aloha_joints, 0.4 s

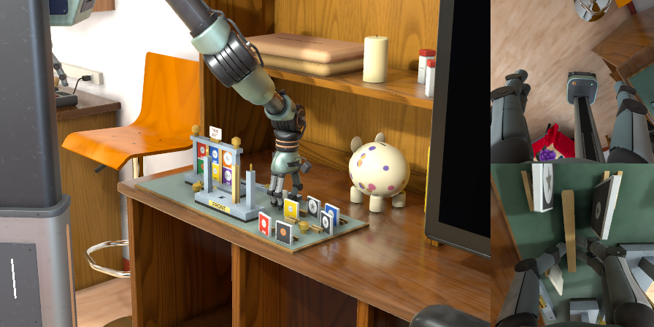R joints -6 39 56 48 -60 -162, 297 -562 27, -2 2 -100, -73 68 2, 10, tips 0 -16 146, 12 11 147, -12 11 146. L joints 37 -9 68 -8 -106 93, 598 164 284, 0 0 -100, 0 -100 0, 126, tips 0 75 145, 12 -74 147, -12 -74 147. Torso joints 945. Base. Camera -1696 -587 741, 95 6 -29, 6 -100 0
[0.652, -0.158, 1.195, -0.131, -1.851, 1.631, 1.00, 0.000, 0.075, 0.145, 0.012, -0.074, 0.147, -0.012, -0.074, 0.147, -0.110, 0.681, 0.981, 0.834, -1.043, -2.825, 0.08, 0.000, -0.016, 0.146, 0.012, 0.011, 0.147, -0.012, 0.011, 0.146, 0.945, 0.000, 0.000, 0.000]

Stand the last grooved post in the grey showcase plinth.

[0.650, -0.158, 1.199, -0.131, -1.853, 1.631, 1.00, 0.000, 0.075, 0.145, 0.012, -0.074, 0.147, -0.012, -0.074, 0.147, -0.142, 0.701, 1.032, 0.851, -1.064, -2.798, 0.00, 0.000, 0.014, 0.129, 0.012, -0.011, 0.135, -0.012, -0.011, 0.134, 0.945, 0.000, 0.000, 0.000]
